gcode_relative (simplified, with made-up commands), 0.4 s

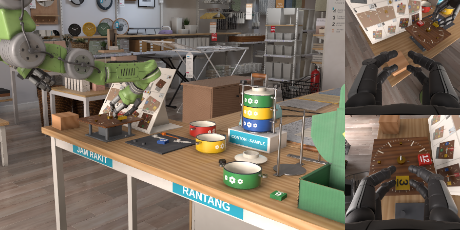R 603 -143 111, 15 69 -71, 98 -21 0, 25, tips 18 -21 147, 18 21 147, -18 23 147, -18 -23 147. L 559 205 197, 53 -59 -62, -74 -67 0, 21, tips 18 18 147, 18 -18 147, -18 -18 147, -18 18 147. Base. Camera -661 -1199 462, 82 52 -22, 54 -84 0

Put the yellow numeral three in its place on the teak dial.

T1 G91 G1 X0.3 Y-0.1 Z-8.9 A0.0 B0.0 C-0.7 S25.7
T1 M100 (middle) 0.0 -1.1 0.0
T1 M100 (ring) 0.0 1.0 0.0
T2 G91 G1 X0.0 Y0.0 Z0.0 A0.0 B0.0 C0.0 S21.2
